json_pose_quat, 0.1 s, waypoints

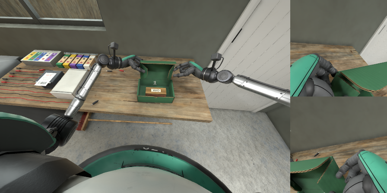R 527 -97 161, 0 86 -50, 100 0 0, 16, tips 15 24 124, 15 68 125, 6 43 74, -10 40 66, -22 39 60. L 540 80 159, -11 -86 -50, -99 12 1, 18, tips 15 -23 125, 16 -69 125, 6 -43 70, -10 -40 66, -21 -39 60. Base. Head 8 53. Camera 92 10 528, 56 8 -82, 14 -99 -1
{"right": {"position": [0.527, -0.097, 0.161], "rotation": [0.352, -0.611, -0.615, -0.353], "gripper": 0.016, "thumb": [0.015, 0.024, 0.124], "index": [0.015, 0.068, 0.125], "middle": [0.006, 0.043, 0.074], "ring": [-0.010, 0.040, 0.066], "little": [-0.022, 0.039, 0.060]}, "left": {"position": [0.540, 0.080, 0.159], "rotation": [0.377, 0.575, -0.647, 0.328], "gripper": 0.018, "thumb": [0.015, -0.023, 0.125], "index": [0.016, -0.069, 0.125], "middle": [0.006, -0.043, 0.070], "ring": [-0.010, -0.040, 0.066], "little": [-0.021, -0.039, 0.060]}, "base": [0.000, 0.000, 0.000], "head": [0.138, 0.925]}

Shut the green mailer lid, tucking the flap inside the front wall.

{"right": {"position": [0.524, -0.084, 0.160], "rotation": [0.358, -0.604, -0.620, -0.350], "gripper": 0.017, "index": [0.015, 0.069, 0.126], "little": [-0.021, 0.039, 0.060]}, "left": {"position": [0.538, 0.067, 0.158], "rotation": [0.379, 0.571, -0.651, 0.327], "gripper": 0.017, "thumb": [0.016, -0.023, 0.124], "index": [0.015, -0.069, 0.125], "middle": [0.006, -0.044, 0.073], "ring": [-0.009, -0.040, 0.066]}, "head": [0.134, 0.923]}
